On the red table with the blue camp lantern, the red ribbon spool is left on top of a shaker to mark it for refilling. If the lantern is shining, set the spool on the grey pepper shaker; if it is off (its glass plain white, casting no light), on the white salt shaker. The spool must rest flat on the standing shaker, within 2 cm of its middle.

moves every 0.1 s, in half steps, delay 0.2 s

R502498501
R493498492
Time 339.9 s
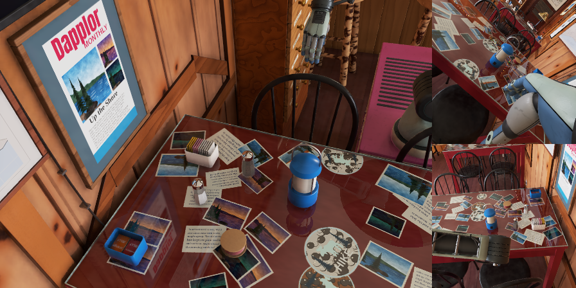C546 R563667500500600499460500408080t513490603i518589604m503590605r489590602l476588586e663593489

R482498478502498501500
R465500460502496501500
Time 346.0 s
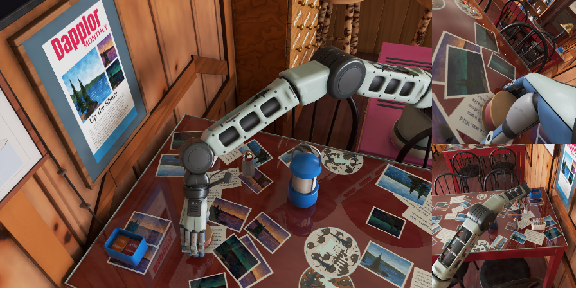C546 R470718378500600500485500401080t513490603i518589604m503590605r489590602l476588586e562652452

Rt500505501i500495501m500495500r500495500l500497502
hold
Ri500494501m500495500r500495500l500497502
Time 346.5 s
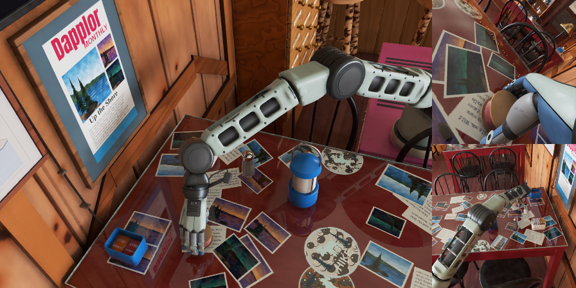C546 R470718378500600500485500401077t513494604i518584605m503585605r490585602l476585587e562652452

Rt500505500i500496500m500495500r500495500l500497502
Rt500505500i500496500m500495500r500495500
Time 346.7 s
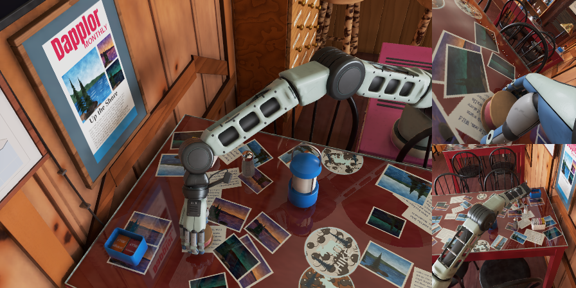C546 R470718378500600500485500401070t513498604i518580605m503582605r490582602l476582589e562652452

Rt500506500i500496500m500495500r500495500l501497501
Rt500506500i500496500m500495500r500495500l501495502
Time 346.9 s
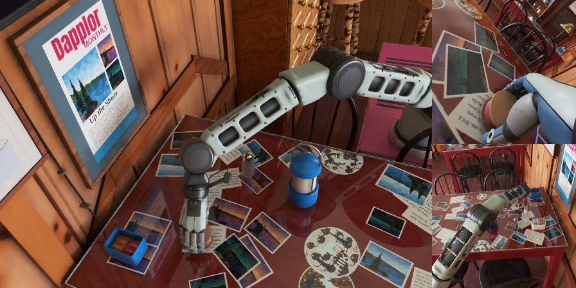C546 R470718378500600500485500401066t513500604i518578605m503580605r490580602l476582589e562652452

Rt500505500i500496500m500495500r500495500l500494502
Rt500505500i500496500m500495500r500495500l500495501
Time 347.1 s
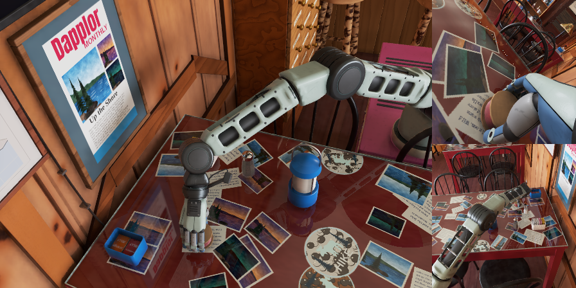C546 R470718378500600500485500401060t513504604i518576605m503576605r490576602l477578591e562652452

Rt500505500i500496500m500495500r500495500l500495500
Rt500501500i500501500m500499500r500495500l500496500
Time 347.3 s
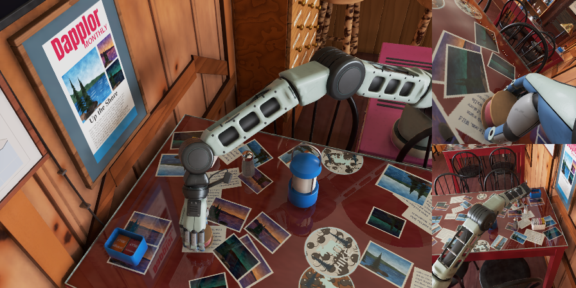C546 R470718378500600500485500401054t513506604i518573605m503573605r490573602l477573592e562652452

Rt500506500i500498500m500499500r500497500
Rt500512500i500495500m500497500
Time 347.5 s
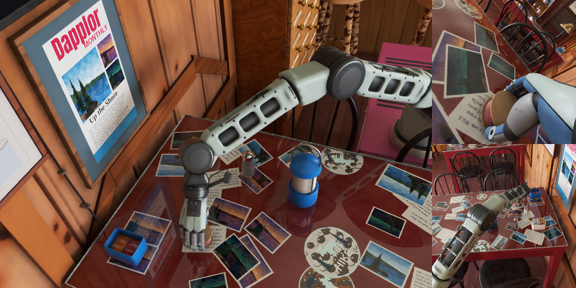C546 R470718378500600500485500401052t513507604i518572605m503573605r490570602l477571592e562652452

Rt500516499i500492500m500496500
R503488500m500495499r500497500
R503476500t500515499i500491500m500493499l500499500
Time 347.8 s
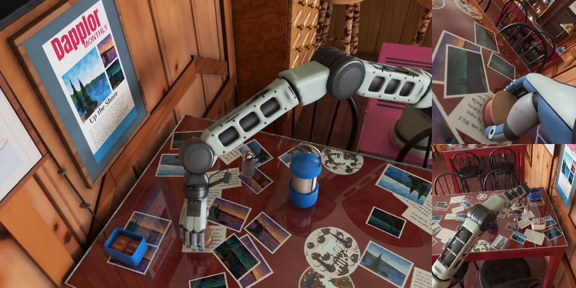C546 R470717378500600500485500401051t513508604i518572605m503573605r490569602l477569592e562652452

R503456502
R502436504t500514498
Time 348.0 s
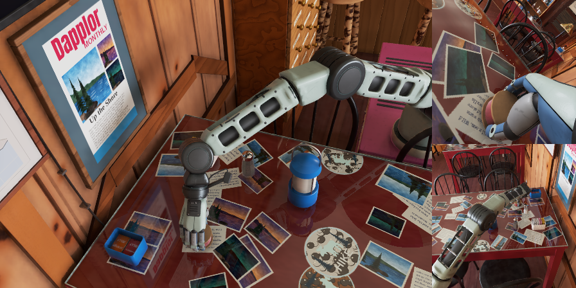C546 R470716378500600500485500401050t513510605i518572605m503573605r489569602l477569592e563652451

R501416508
R500400513
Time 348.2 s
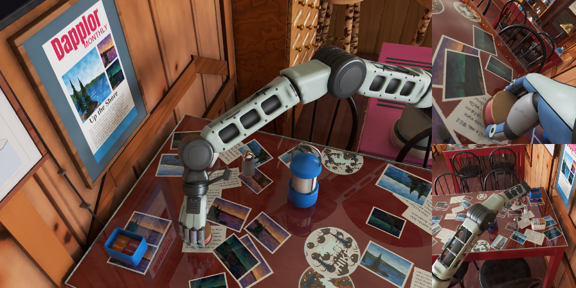C546 R470713378500600500485500401050t513509605i518571605m503573605r489569602l477569592e563651452

R500392523
R501396531
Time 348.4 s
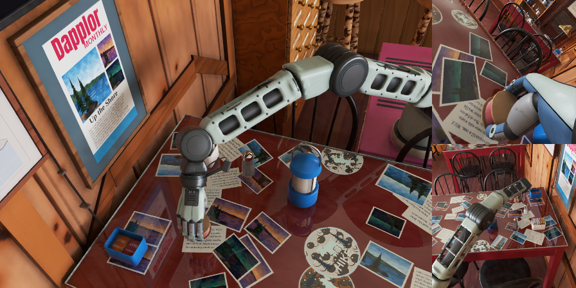C546 R470705379500600500485500401049t513509604i518571605m503573605r489568602l477568592e564649452

R497406549
R495418568
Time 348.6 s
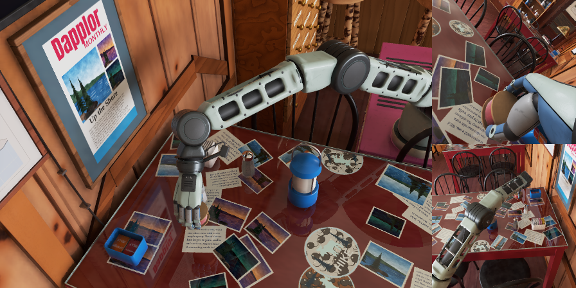C546 R470690382500600500485500401049t513509604i518571605m503572605r489568602l477568592e565647453

R495442580
R497474582
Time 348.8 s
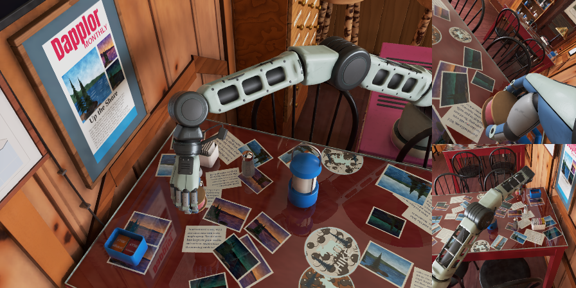C546 R469681388500600500485500401049t513509604i518571605m503572605r489568602l477568592e565645457

R497496572
R497506556
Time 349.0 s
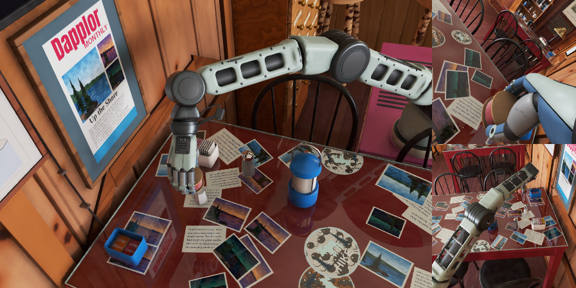C546 R469676396500600500485500401049t513509604i518571605m503572605r489568602l477568592e566641462

R500506536
R502502517
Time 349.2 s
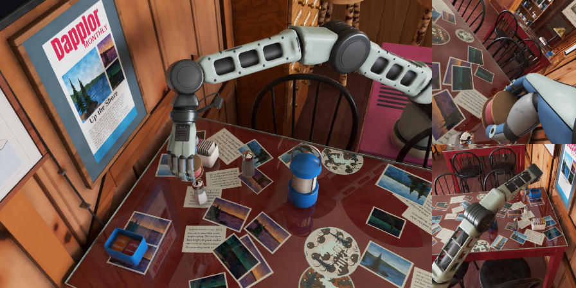C546 R468676402500600500485500401049t513509604i518571605m503572605r489568602l477568592e567640464

hold
hold
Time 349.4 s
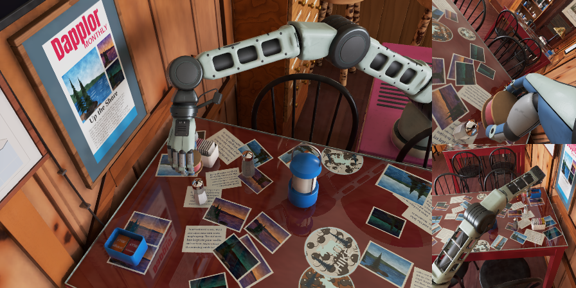C546 R468678407500600500485500401049t513509604i518571605m503572605r489568602l477568592e567638467

hold
R509520507499500502500
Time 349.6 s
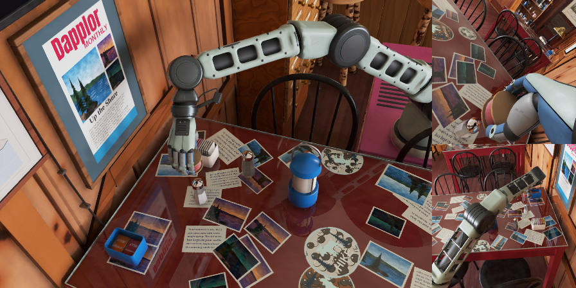C546 R468678407500600500485500401049t513509604i518571605m503572605r489568602l477568592e567638467

R517546514498500503500
R516558512
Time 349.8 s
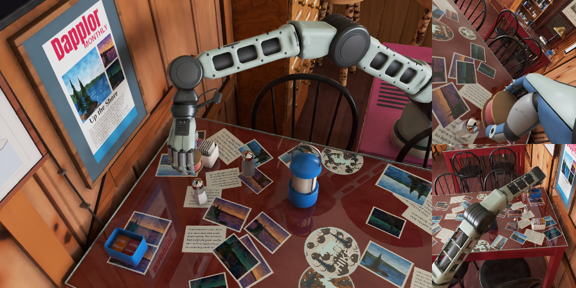C546 R468678407500600500485500401049t513509604i518571605m503572605r489568602l477568592e567638467

R509558507
R505546504
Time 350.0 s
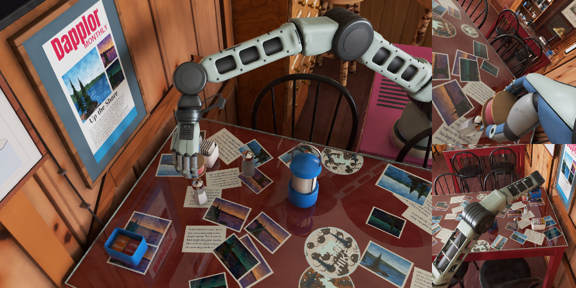C546 R470684409499600499485498401049t513509604i518571605m503572605r489568602l477568592e569635469

R503528502
R503512500i499493499r501497499
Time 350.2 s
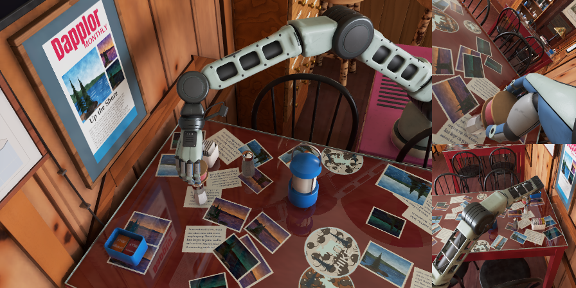C546 R470691409499600499485499401049t513509604i518571605m503572605r489568602l477568592e570634470

hold
hold
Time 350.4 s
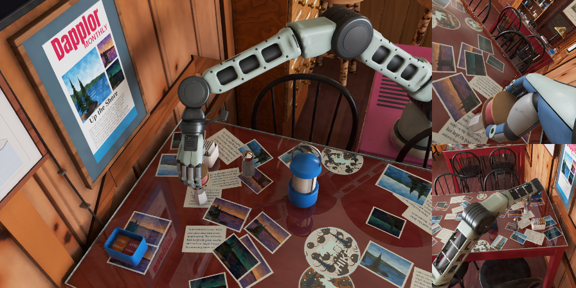C546 R470694409499600499485499401049t513509604i518571605m503572605r489568602l477568592e569635470

hold
R502498501
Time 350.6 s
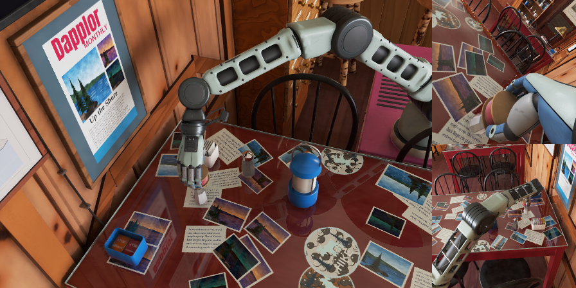C546 R470694409499600499485499401049t513509604i518570605m503572605r490568602l477568592e569635470

R502502501
R503506502
R503506502
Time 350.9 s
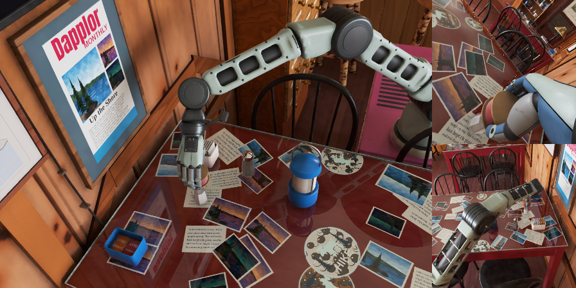C546 R470695409499600499485499401049t513509604i518570605m503572605r490568602l477568592e569635470

R502496501
hold
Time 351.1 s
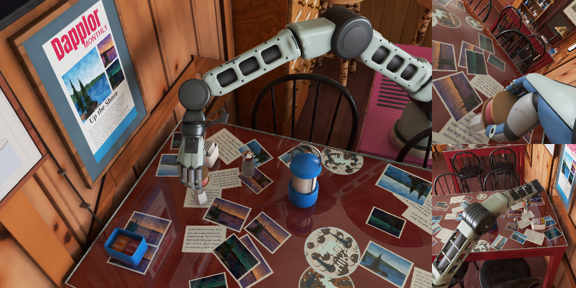C546 R471695409499600499485498401049t513509604i518570605m503572605r490568602l477568592e569635471

hold
hold
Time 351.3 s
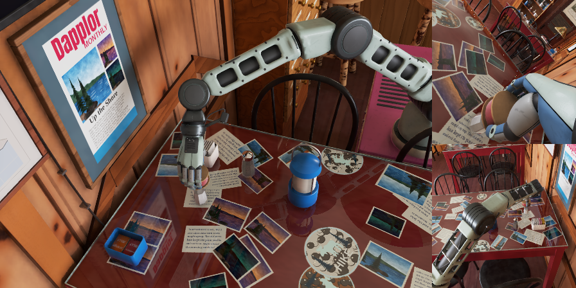C546 R470695409499600499485499401049t513509604i518570605m503572605r490568602l477568592e569635471

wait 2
Ri499494500
Rt500507500i500497500m500497500r500499500
Rt500499500i501500500m500501500r500501500
Rt500498500i500501500m500502500r500502500l500502500
Rt500497500i500503500m500503500r500503500l500504500
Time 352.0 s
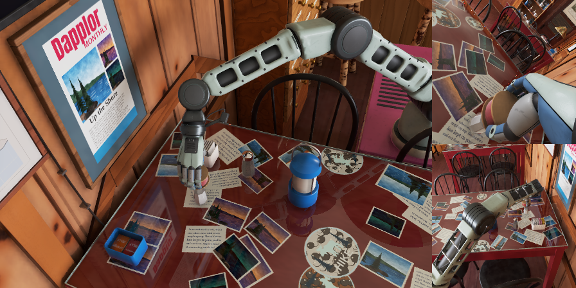C546 R470695409499600499485499401050t513509604i518571605m503573605r490568602l477568592e569635471

Rt500497500i499504500m500504500r500504500l500503500
Rt500491500i500509500m500508500r500510500l500507499
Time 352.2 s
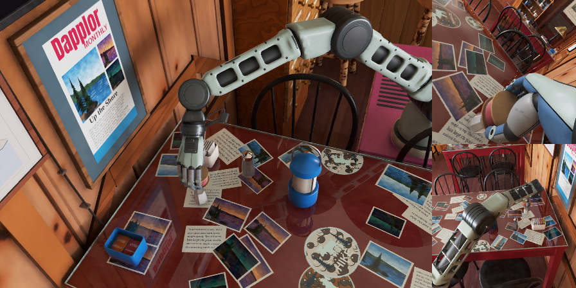C546 R470695409499600499485499401053t513507604i518572605m503574605r490570602l477570592e569635471

Rt500485499i500512500m500514500r500515500l500513496
Rt500486499i500511500r500516500
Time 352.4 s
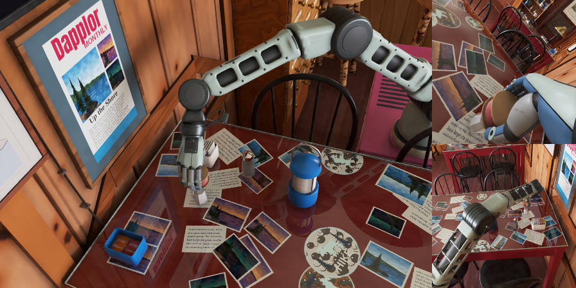C546 R470695409499600499485499401060t513504604i518576605m503578605r490574602l477573592e569635471

Ri500506500l500510495
Ri500504499l500506497
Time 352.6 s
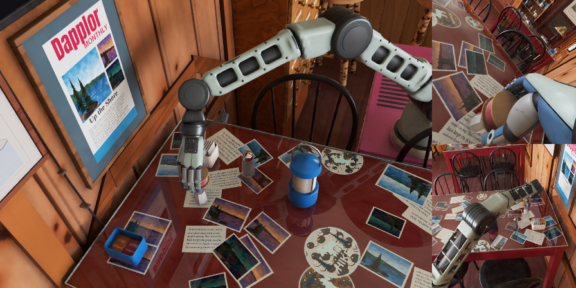C546 R470695409499600499485499401076t513496604i518583605m503585606r490582602l477580590e569635471

Rt500499500l499505497
hold
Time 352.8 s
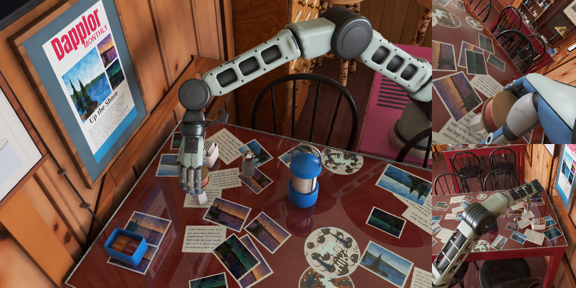C546 R470695409499600499485499401080t513490603i518588605m503589605r490589602l477586587e569635471

hold
hold
R502484501
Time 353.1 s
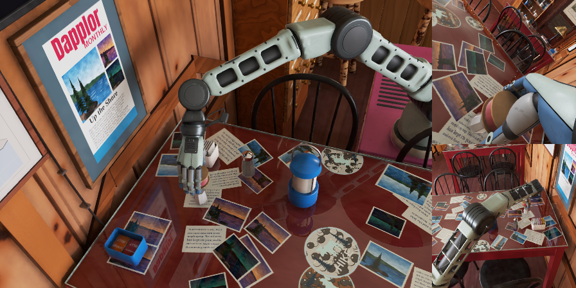C546 R470695409499600499485499401080t513489603i518587605m503589605r490590602l477586587e569635471

R502464501502500497500
R506438502
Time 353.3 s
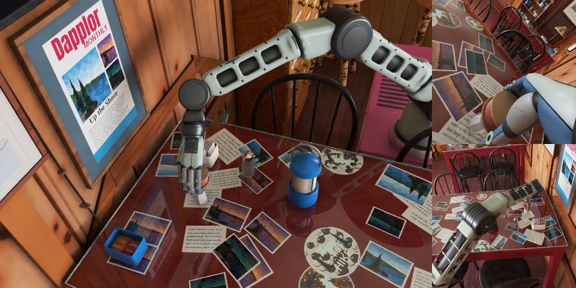C546 R470695409499600499485499401080t513490603i518587605m503589605r490590602l477586587e569635471

R510418503
R524408511
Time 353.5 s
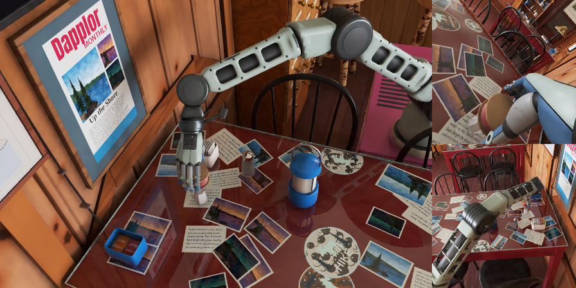C546 R471688409500600500485500401080t513490603i518587605m503589605r490590602l477585587e569635470

R545410520
R559426526
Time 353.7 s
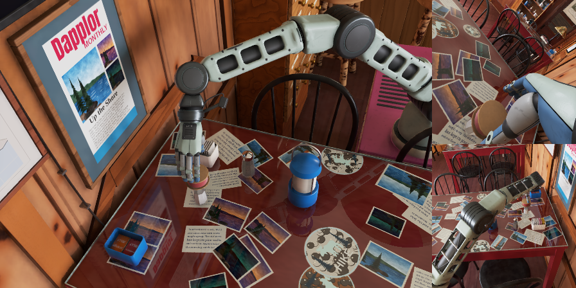C546 R472681410500600500485500401080t513490603i518587605m503589605r490590602l477585587e570634470

R560452524
R544476519
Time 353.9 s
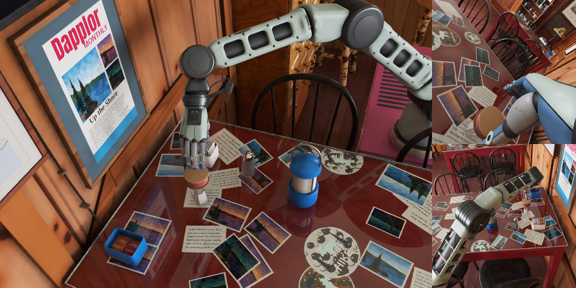C546 R477672412500600500485500401080t513490603i518587605m503589605r490590602l477585587e575629471

R520490510
hold
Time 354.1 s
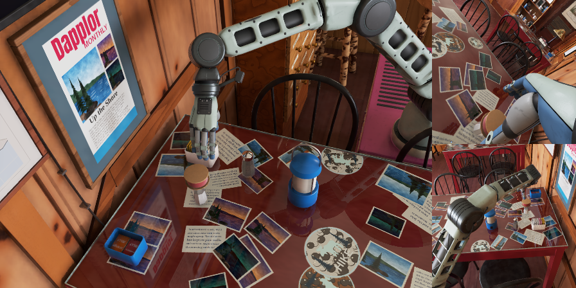C546 R483668414500600500485500401080t513490603i518587605m503589605r490590602l477585587e581622474

hold
hold
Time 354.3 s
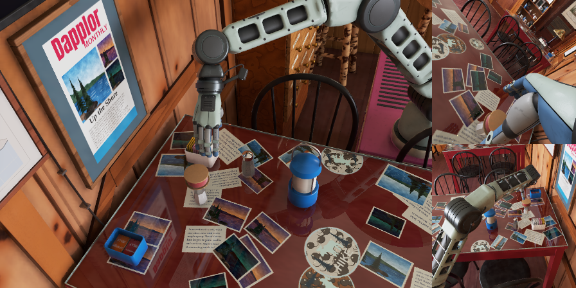C546 R484668415500600500485500401080t513490603i518587605m503589605r490590602l477585587e584620475

hold
hold
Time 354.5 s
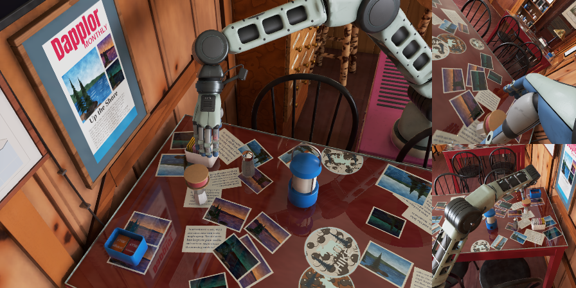C546 R484668415500600500485500401080t513490603i518587605m503589605r490590602l477585587e584620475

hold
hold
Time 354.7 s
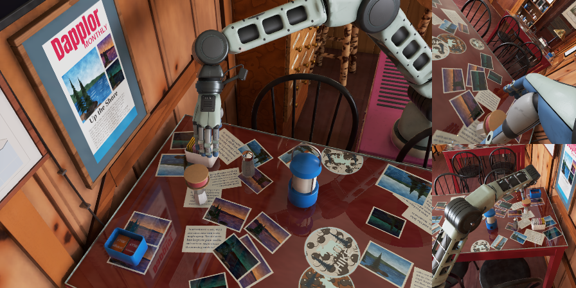C546 R484668415500600500485500401080t513490603i518587605m503589605r490590602l477585587e583620475

hold
hold
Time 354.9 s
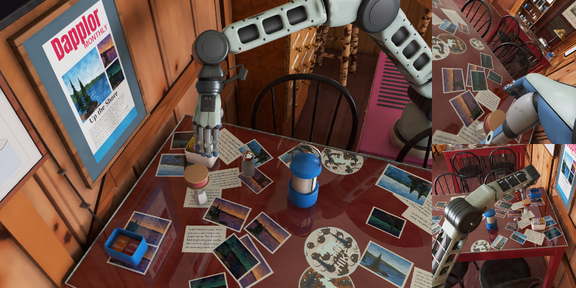C546 R484668415500600500485500401080t513490603i518587605m503589605r490590602l477585587e583620475

hold
hold
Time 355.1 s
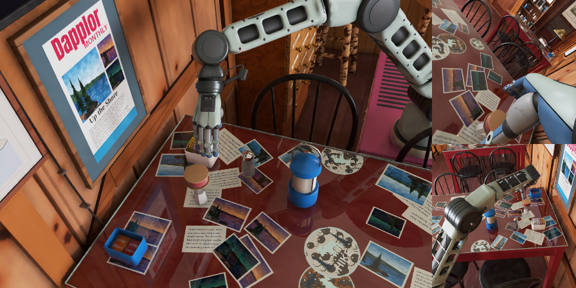C546 R484668415500600500485500401080t513490603i518587605m503589605r490590602l477585587e583620475

done
